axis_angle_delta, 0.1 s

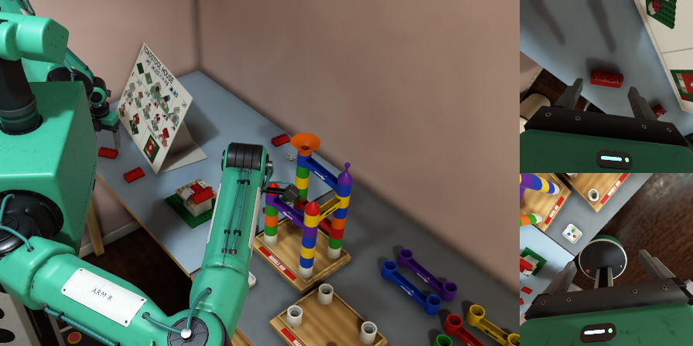R 484 -129 369, 0 0 -100, 0 -100 0, 110. L 49 634 56, 0 0 -100, 94 -35 0, 79. Base. Camera 436 -921 1234, 7 75 -65, 100 -8 2

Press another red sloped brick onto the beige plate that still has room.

right position: 0.0 0.0 0.0; rotation: 0.25 0.97 -0.04 0.1
left position: 0.0 0.0 -0.1; rotation: 0.25 0.22 -0.94 0.2
